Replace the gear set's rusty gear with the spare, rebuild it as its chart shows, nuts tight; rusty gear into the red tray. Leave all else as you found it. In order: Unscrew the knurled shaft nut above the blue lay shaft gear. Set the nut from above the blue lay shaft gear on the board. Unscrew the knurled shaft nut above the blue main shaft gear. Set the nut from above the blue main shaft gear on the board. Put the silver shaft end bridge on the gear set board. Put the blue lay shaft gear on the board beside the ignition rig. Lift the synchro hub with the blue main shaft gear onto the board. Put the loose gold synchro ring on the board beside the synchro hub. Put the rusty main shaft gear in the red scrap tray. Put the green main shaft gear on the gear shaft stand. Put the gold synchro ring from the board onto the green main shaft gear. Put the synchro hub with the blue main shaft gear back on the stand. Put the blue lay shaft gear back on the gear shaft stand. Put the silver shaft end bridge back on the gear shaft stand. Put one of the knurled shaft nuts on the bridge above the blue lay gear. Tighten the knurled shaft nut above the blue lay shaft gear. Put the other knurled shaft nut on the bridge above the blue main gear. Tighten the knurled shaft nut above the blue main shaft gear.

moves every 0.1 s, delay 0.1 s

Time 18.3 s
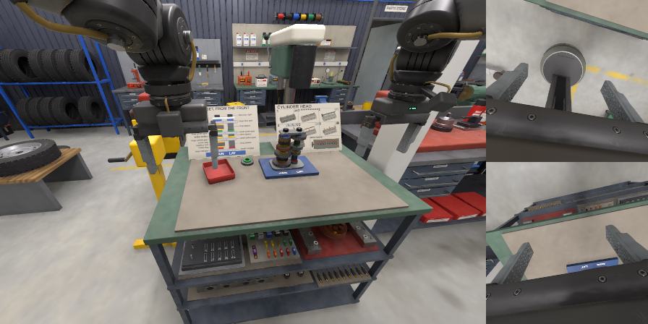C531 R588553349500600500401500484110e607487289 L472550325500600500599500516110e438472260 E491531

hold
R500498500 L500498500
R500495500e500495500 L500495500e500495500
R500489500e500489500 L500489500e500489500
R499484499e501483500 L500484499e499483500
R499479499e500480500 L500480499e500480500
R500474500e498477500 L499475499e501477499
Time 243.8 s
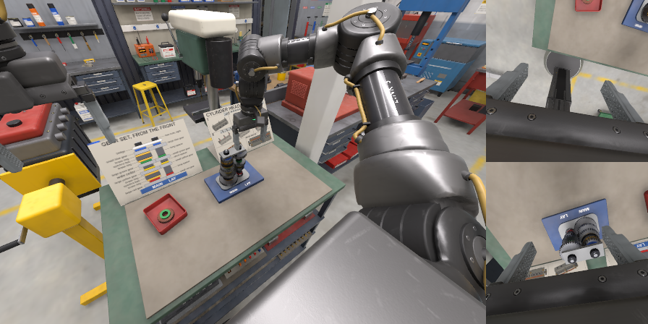C543 R508601382500600500413500451100e562517357 L432546303500600500582500558110e430468231 E465543

hold
hold
hold
R500499499
hold
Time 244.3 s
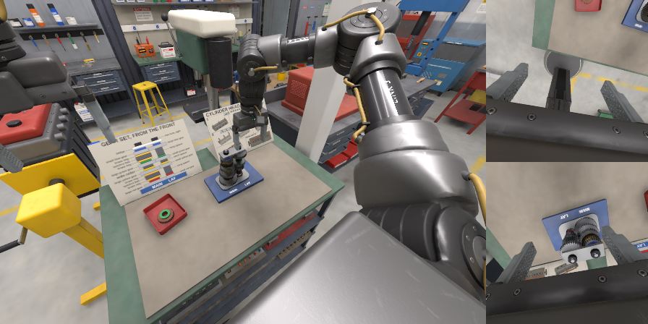C543 R507601382500600500413500451100e562517357 L432546303500600500582500558110e430468231 E465543

R501500500
R501500500
hold
hold
hold
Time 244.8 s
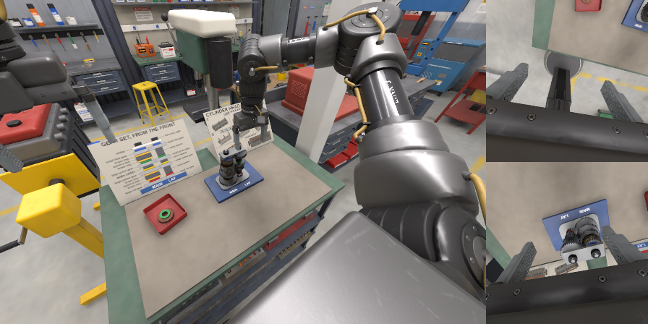C543 R508601382500600500413500451100e562517357 L432546303500600500582500558110e430468231 E465543

hold
hold
hold
hold
hold
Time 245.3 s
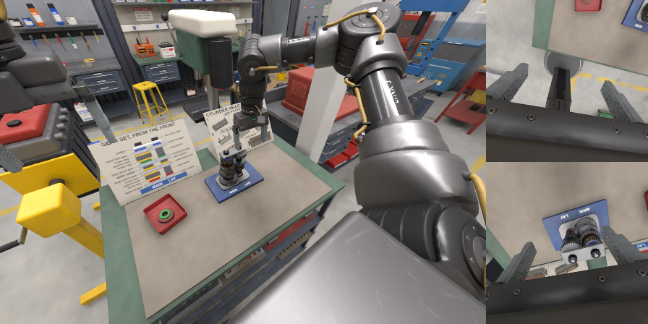C543 R508601382500600500413500451100e562517357 L432546303500600500582500558110e430468231 E465543

done
